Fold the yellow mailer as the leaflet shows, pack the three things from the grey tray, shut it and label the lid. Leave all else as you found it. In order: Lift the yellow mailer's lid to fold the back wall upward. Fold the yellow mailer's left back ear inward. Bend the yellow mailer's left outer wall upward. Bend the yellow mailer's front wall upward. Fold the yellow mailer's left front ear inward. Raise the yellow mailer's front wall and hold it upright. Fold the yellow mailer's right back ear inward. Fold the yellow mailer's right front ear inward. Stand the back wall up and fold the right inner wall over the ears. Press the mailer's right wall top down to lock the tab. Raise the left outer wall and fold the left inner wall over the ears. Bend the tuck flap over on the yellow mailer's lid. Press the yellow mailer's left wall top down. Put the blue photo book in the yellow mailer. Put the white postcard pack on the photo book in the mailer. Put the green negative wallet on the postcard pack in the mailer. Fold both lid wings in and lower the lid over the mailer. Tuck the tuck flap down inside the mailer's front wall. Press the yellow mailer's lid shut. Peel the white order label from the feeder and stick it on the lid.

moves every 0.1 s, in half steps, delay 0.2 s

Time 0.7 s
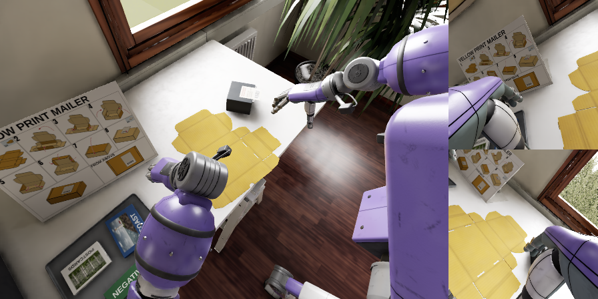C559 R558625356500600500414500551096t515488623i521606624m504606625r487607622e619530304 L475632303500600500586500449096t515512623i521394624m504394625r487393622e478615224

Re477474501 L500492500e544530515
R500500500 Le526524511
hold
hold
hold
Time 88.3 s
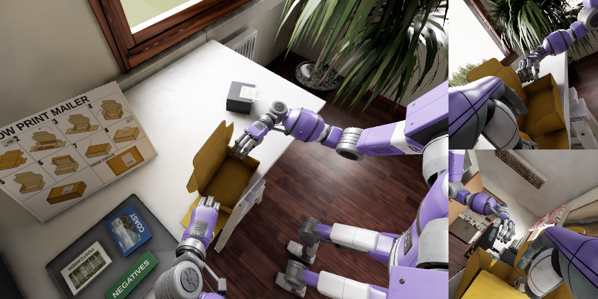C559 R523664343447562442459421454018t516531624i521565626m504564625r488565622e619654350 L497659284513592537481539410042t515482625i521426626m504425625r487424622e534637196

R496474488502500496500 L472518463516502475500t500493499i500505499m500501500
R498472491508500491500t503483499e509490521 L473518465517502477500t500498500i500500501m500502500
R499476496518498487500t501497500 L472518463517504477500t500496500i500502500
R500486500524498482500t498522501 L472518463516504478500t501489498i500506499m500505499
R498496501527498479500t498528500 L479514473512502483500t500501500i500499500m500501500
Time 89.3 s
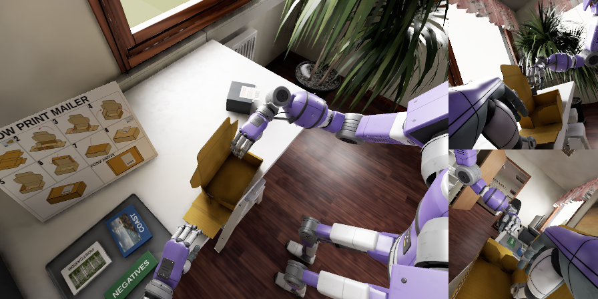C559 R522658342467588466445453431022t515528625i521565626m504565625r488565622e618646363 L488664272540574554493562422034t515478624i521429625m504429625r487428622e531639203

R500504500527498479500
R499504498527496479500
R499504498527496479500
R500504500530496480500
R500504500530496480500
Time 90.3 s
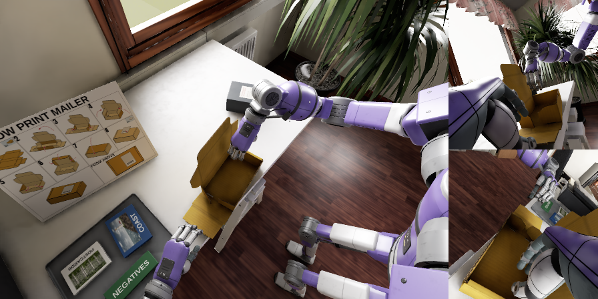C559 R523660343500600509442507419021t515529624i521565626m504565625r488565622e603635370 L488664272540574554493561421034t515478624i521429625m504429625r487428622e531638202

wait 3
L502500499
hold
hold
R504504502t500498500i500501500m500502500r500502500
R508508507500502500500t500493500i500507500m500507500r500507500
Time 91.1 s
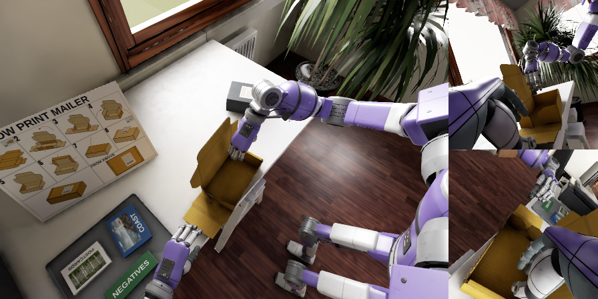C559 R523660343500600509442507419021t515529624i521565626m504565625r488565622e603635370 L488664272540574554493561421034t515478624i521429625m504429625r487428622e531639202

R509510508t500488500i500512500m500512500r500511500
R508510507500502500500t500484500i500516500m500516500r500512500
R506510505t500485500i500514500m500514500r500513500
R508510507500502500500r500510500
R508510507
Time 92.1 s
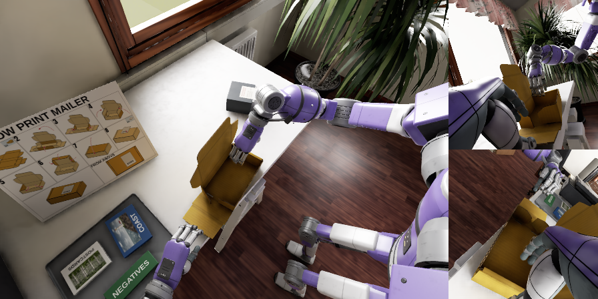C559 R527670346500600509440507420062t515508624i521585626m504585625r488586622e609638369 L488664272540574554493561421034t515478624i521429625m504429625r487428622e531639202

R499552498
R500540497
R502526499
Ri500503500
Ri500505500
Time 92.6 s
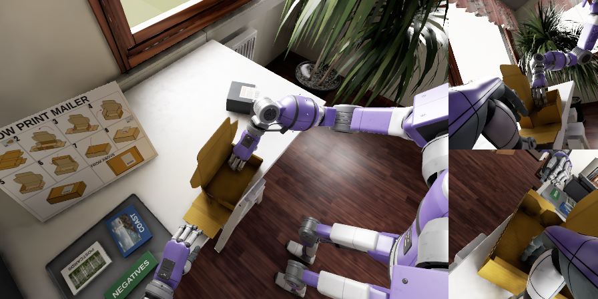C559 R526679345498600507440505420060t515508624i521582625m504585625r488586622e611641367 L488664272540574554493561421034t515478624i521429625m504429625r487428622e532638202

hold
Ri500506501 L500504503
R502520503i500507501 L502526509500502500500
L505550516500504500500
Ri500508502 L506560521500504500500
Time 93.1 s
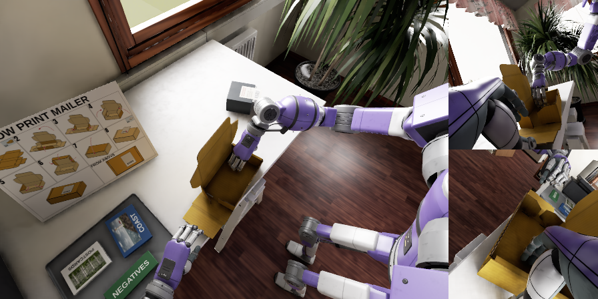C559 R526680345498600506440504420061t515508624i521582624m504586625r488586622e611641367 L489666272540574554492561421034t515478624i521429625m504429625r487428622e532639203

Rm500500501 L507558522500504500500
R501520502i500509501 L511538527
L514516532
Ri500510500 L517502532
Rm500500499 L519498531
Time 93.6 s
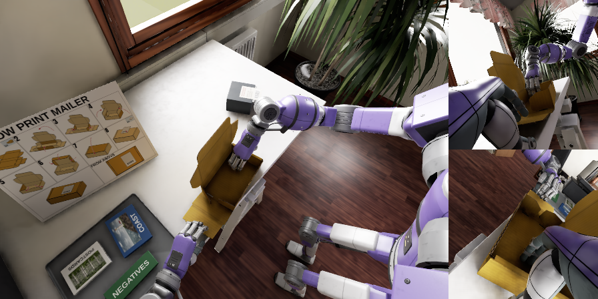C559 R526679345498600506440504420061t515508624i521583626m504586626r488586622e611641367 L492677279541574553490562422034t515478624i521429625m504429625r487428622e532642210

Ri500511499 L516484528
L513470528
Ri499512499 L512458529
R502520499 L513452533
Ri499512499 L515448539
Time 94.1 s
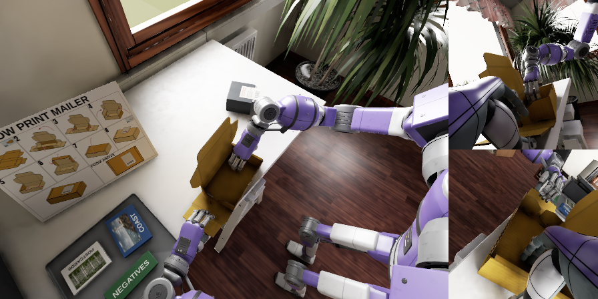C559 R526679345498600506440504420061t515508624i521583625m504586625r488586622e611641367 L496671286541574553490561422035t515479624i521429625m504429625r487428622e535644210

Ri499513499 L516446548t501496500
Ri500513500 L517452552t501493500e493498510
L520460555t501492500e491498514
Ri500513500 L520470560t501492500
L517480552
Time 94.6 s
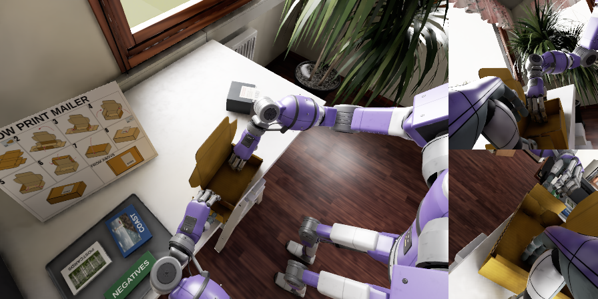C559 R526679345498600507440504420062t515508624i521584625m504586625r488586622e611641367 L501658298541574553490561422036t514480625i521429625m504429625r487428622e533644211

Ri500514499 L491496502t500499500
L463508448502498499500t500502500
L445518421502494493500t500503500
L445524421505490486500
L450530428510484480500
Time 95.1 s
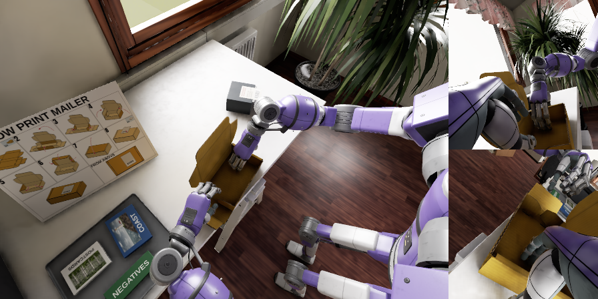C559 R527679346498600507440504420062t515508624i521585625m504586625r488586622e611641367 L497657295542573554493562422033t515477625i521429625m504429625r487428622e532643211

Ri500514499 L450536430512478476500
L451538432512478473500
Ri500515499 L456536438511480474500
L471524462506486485500
L489508488
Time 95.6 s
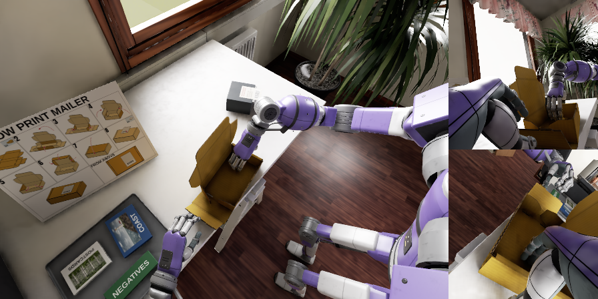C559 R527679346498600506440504420062t515508624i521585625m504586625r488586622e611641367 L485665277545557569520569430034t515478625i521429625m504429625r487428622e534643208

L497502500
hold
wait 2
Ri500515499 L496502501
L494504502
Ri500516499
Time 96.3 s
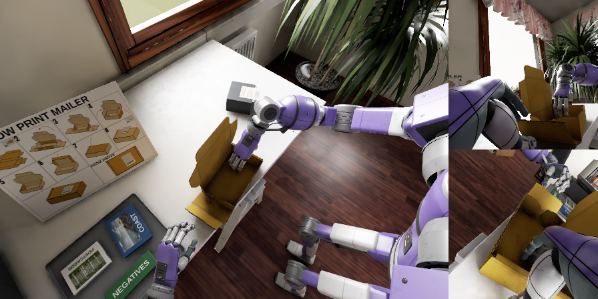C559 R527679346498600507440504420062t515508624i521585625m504586625r488586622e611641367 L484666276544556570523569431034t515478625i521429625m504429625r487428622e533643208

hold
hold
Ri500516499 L502522503498492487500
R500518497 L507544510496486475500
R500518497 L517550525497490480500
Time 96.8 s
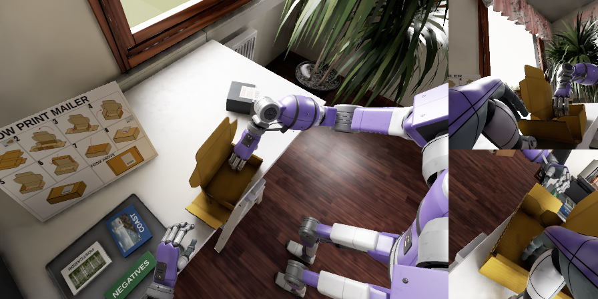C559 R527679346498600506440504420063t515508624i521586626m504586625r488586622e611641367 L483667276544555571526567431034t515478625i521429625m504429625r487428622e534643209

L523540540
Ri501511499 L529526548503500500500e516516515
Ri501508499 L530514550507504502500
Ri501501500 L522500539508510511500
Ri501495501 L513492528509514521500
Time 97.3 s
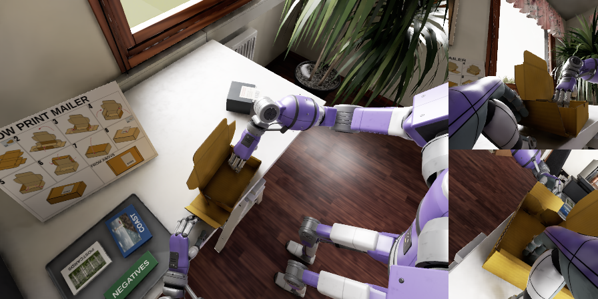C559 R526680345498600507440504420069t515508624i521599625m504585625r488586622e611641367 L490676286546551573534566433033t515478625i521430625m504429625r487428622e539648213

Ri500492501m500501501 L507486520509518528500
Ri500489501 L506486518510520530500i500497500
Ri500487501 L506484518509520531500i501496501
Ri500485501m500503501 L508486517509520531500
Ri500483501m500504502 L510484520510520530500i501496501
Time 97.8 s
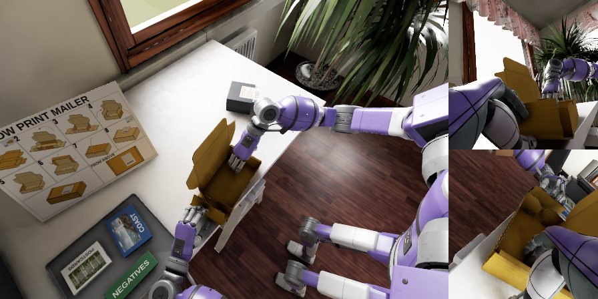C559 R526680345498600506440504420067t515508624i521598624m504583625r488586622e611641367 L492673291545556570506576436033t515478625i521430625m504429625r487428622e534646219

Ri500483501m500504502 L511482524510520530500i500497500
Ri500485500m500504501 L513482528510518530500
Ri501488500 L516482528509518528500
L522484536506512518500i499500500
Ri501496501 L528486544503508510500i500502500m500498501
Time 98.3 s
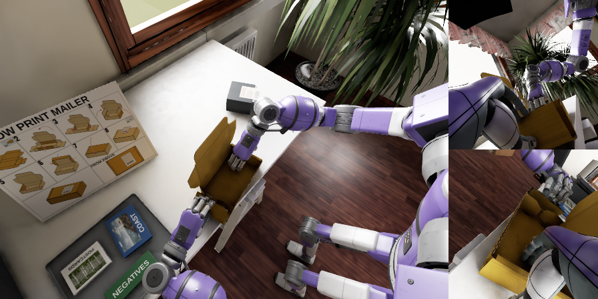C559 R526679345498600507440504420060t515508624i521581625m504585625r488586622e611641367 L496668297541561568474579444035t515478625i521426625m504430625r487428622e531645224

Ri500500501 L529498548495504506500m500499500
Ri500504501m500504501 L524508545484500509500
Ri500507501m501505501 L517514535477498513500
Ri500511501 L514516525471500515500t499505501e495496486
Ri500513501 L512518519469500516500t499509501
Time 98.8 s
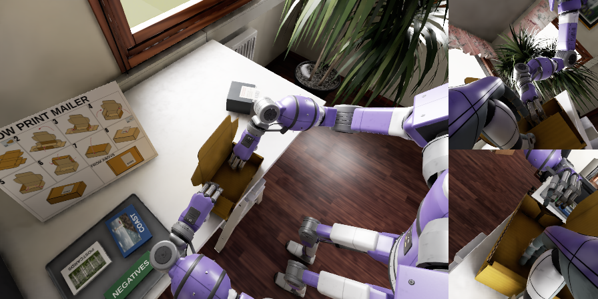C559 R526679345498600507440505420057t515507624i521574625m504584625r488586622e611641367 L501666306535571561464571439027t516471623i521428625m504428625r487428622e532646225

Ri501513501m500504501 L511520517469500516500t498511502
Ri501513501 L508522514480498510500t498513502
Rt500502500i501513501 Lt498514503
Rt500503500i501511500m499501501 Lt498515503
Ri501510500 L504522505t498516503
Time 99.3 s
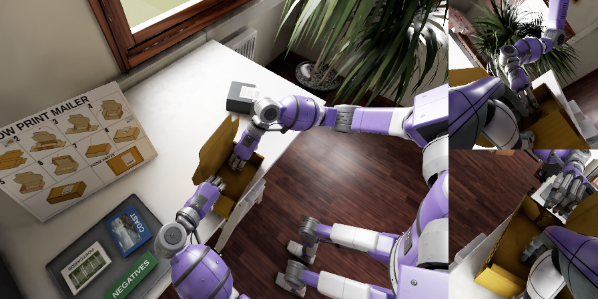C559 R526679345498600507440504420065t515506624i521584626m505589626r488586622e611641367 L502667308526585546457552427028t516471622i521428625m504428625r487428622e529643222

Rt500505500i500499500m500500499r500496500 Lt497517503
Rt501510500i500493500m500498499 Lt497518503
Rt501515499i500488499m500496499 Lt499511501
Rt501518499i499486500m500496500 Lt499504500
Rt501516499i499487500 Lt500500501
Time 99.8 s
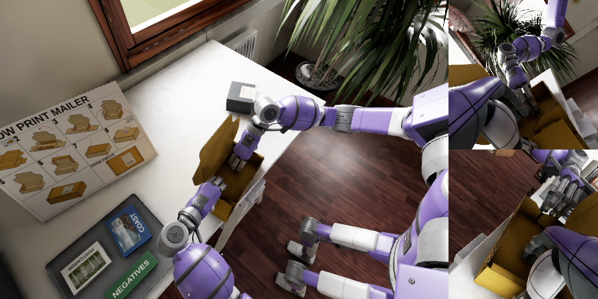C559 R526679345498600506440504420066t515507624i521589625m504587625r488582622e611641367 L502669309526585545457552427045t514488625i521428625m504428625r487428622e530644223

Rt501512499i499489500m499500500 Lt501497500
Rt501509500i500491501m500502500 Lt501495500
Rt501507500i500492501 Lt501493499
Rt501505500i500493500m500502500 Lt501493499
Ri500494500 Lt502493499
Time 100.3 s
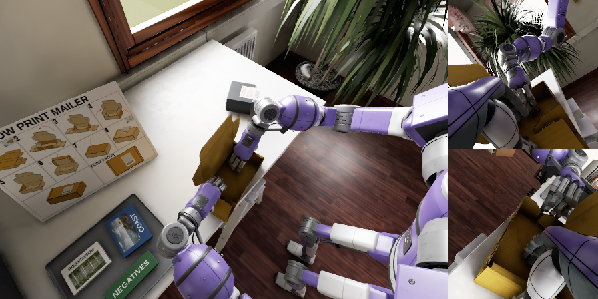C559 R526679345498600506440504420065t515507624i521589625m504586625r488582622e611641367 L502669308526585546457553427042t514485625i521428625m504428625r487428622e530644222

Lt502493499
L498498501
Rt500505500 L498486497497500500500t501496499
L494480492492500503500t501497500
L489486483489498506500
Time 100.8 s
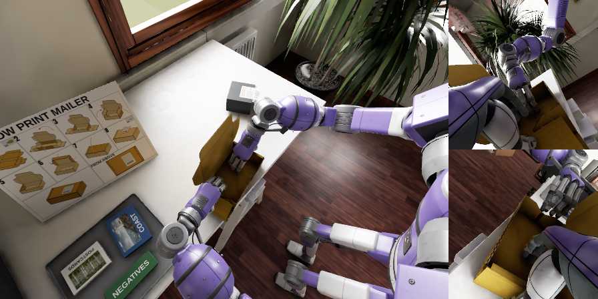C559 R526679345498600506440504420066t515506624i521589624m504587625r488582622e611641367 L502668308526585545457552426034t515477624i521428625m504428625r487428622e530644222

L485496474486496508500
L481508469484496509500t500501500
L481514469482498509500
L481514469480498510500t500502500
L484512472484496509500t500502500
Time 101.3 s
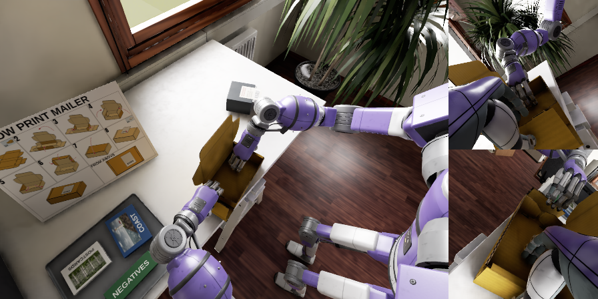C559 R526679345498600506440504420067t515506624i521589624m504587625r488582622e611641367 L499668301519592534456539419032t516476624i521428625m504428625r487428622e528641217

L489508483491498504500
hold
L498500501
hold
hold
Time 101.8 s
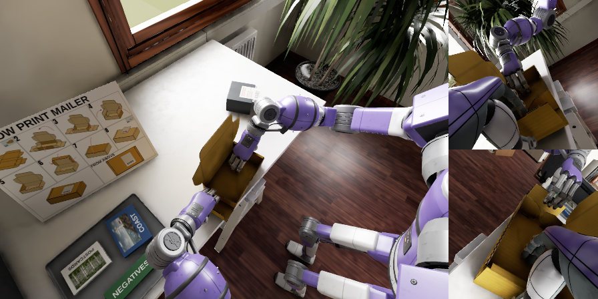C559 R526679345498600506440504420067t515506624i521589624m504587625r488582622e611641367 L496669297515595527455531416034t515478624i521428625m504428625r487428622e527639215

hold
L501502502
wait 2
L498500501
hold
Lt500499500i500502500m500501500r500502500
R501518502 L497504500498502501500t500496500i500505500m500505500r500506500
L495508496495504504500i500505500
R501520502 L495506496494504502500t500496500i500505500m500505500r500506500
